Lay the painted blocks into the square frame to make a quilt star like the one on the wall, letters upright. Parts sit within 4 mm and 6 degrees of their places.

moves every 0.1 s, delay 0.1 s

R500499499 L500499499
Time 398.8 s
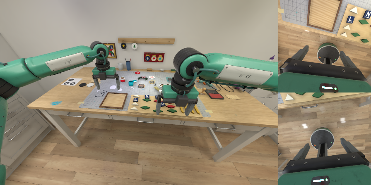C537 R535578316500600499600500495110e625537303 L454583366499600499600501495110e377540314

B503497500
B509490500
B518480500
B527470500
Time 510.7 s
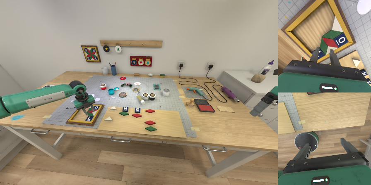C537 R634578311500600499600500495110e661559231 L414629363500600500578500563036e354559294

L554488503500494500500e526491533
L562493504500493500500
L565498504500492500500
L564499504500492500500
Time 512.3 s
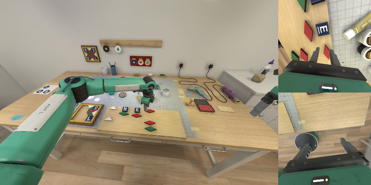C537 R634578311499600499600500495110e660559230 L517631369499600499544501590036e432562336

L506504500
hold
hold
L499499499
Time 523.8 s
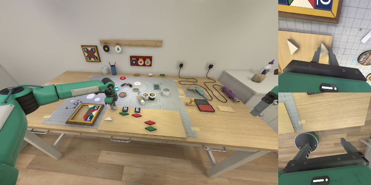C537 R634577311499600499600500495110e660559230 L449636378500600500519500598028e379562319

L497479498
L493476496
L483478490500499500500
L471483484
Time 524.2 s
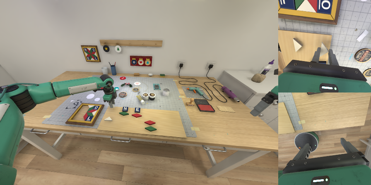C537 R634578311499600499600501495110e660559230 L447628377500600500519500598028e375558316

L459492479500498500500
L450497475e464497466
L445502472499498500500e463498461
L445504471499498500500
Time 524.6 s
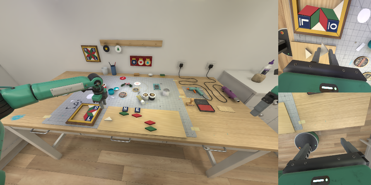C537 R634578311499600499600501495110e660559230 L429625368499600500517500599028e360557302

L446507471500498500500
L448509473500497500500
L456510477
L466510482
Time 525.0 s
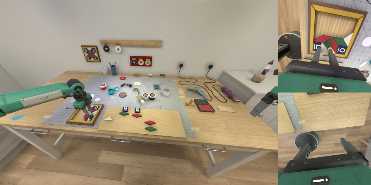C537 R634578311499600499600500495110e661559231 L406629357500600500513500599028e347560283

L480508489500499500500
L490505494
L496502497
hold
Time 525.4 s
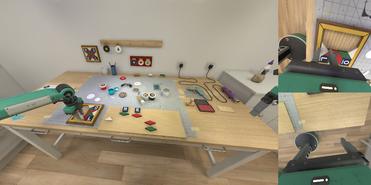C537 R634578311500600499600500495110e661559231 L398632353500600500512500599028e345561278

hold
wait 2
L501499500
hold
hold
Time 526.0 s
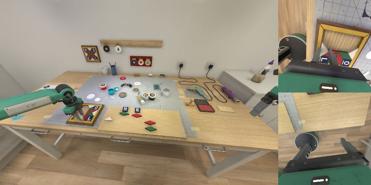C537 R634578311500600499600500495110e661559231 L399632353500600500512500599028e345561278

hold
L499503499
L498507500
L498508500
L499506499
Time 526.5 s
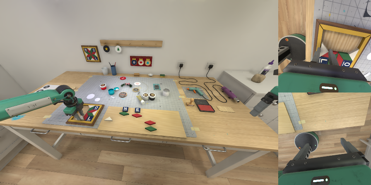C537 R634578311500600499600500495110e661559231 L398635354500600500512500599028e345561279

L501504498
L503502497
L503501497
L503500497
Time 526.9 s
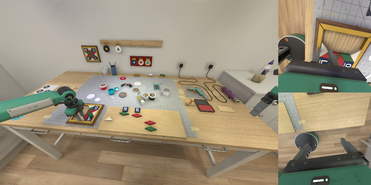C537 R634578311500600499600500495110e661559231 L399636353500600500512500599028e345562279

hold
hold
hold
L499499499500500500510
L499499499500500500508
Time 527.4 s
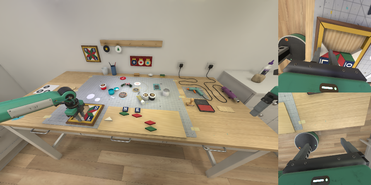C537 R634578311500600499600500495110e661559231 L399636353500600500512500599028e345562279

L500499499
hold
L500496499
L501491499
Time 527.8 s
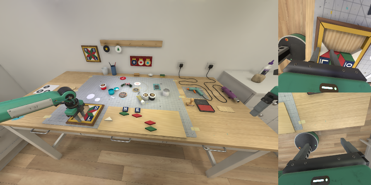C537 R634578311500600499600500495110e661559231 L399635353500600500512500599036e345562279

Re501500502 L506485500500497500513e502493504
L515480502500493500500
L528478506500486500500
L543482508500479500500
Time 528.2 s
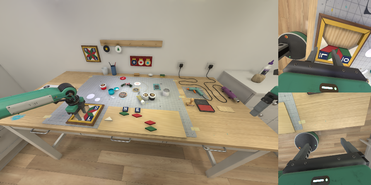C537 R634578311500600499600500495110e661559231 L406628354500600500501500600049e347559283

L555489511500474500500
L562495512500471500500e530496546
Re500500501 L565498513500469500500e536495548
L565499513500469500500e539498546
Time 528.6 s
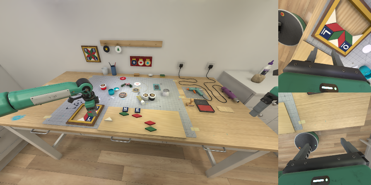C537 R634579311500600499600500495110e661559230 L432626359499600500460500592049e360558301

L565500512500469500500e543500544
L564499512500469499500e546499541
L564500512501468499500e549500538
L564502513501469500500
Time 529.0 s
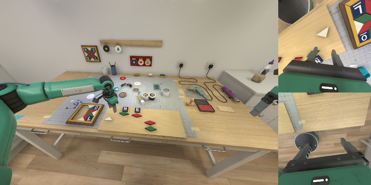C537 R634578311500600499600500495110e660559230 L460625364500600499423500564049e380556319

L563505512500469500500
L562507512500469499500
L555509511501473500500
L545510508501478500500
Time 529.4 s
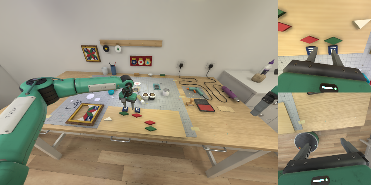C537 R634577311500600499600500495110e660559230 L487628369499600499403499524049e403559331

L531509506501484499500
L516506503501491499500
L505503501
L500501500500499500500
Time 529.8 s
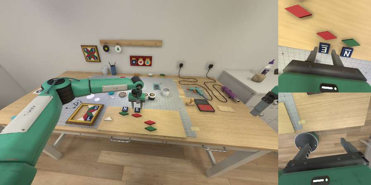C537 R634577311500600499600500495110e660559230 L496631371499600500400499509049e412561333

hold
hold
hold
hold
L498499498
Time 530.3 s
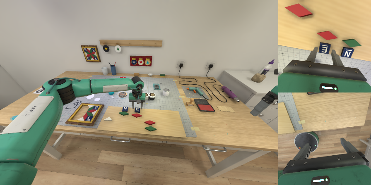C537 R634577311499600499600500495110e660559230 L496632371499600500400499509049e412561333

L497499498
hold
hold
hold
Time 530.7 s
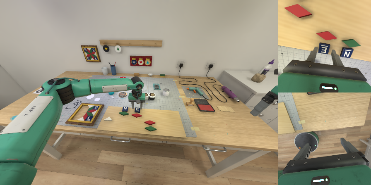C537 R634577311499600499600500495110e660559230 L496632371499600500400499509049e412561333

L500505500
L501510501
L501512501
L500509500
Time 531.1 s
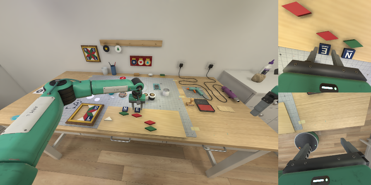C537 R634577311499600499600500495110e660559230 L496635372499600500400499509049e413563333

L499505499
hold
hold
L499499499501500500487
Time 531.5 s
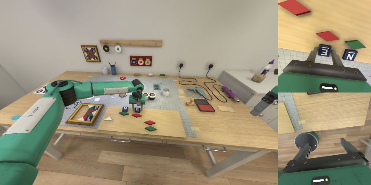C537 R634577311499600499600500495110e660559230 L496637372499600500400499509049e413564333

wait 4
L499499499500500500495
hold
hold
L500493499
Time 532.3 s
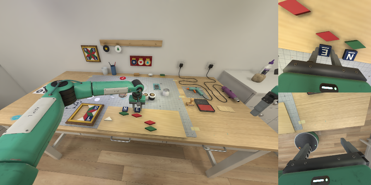C537 R634577311499600499600500495110e660559230 L496637372499600500400499509041e413564333

L499486499
L496479499
L491476498
L478478495e482487495
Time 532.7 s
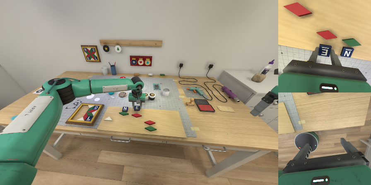C537 R634577311499600499600501495110e660559230 L495629371499600500400499509041e411560333

L464483494e469487490
L448490492499501499500
L437497489
L431499488
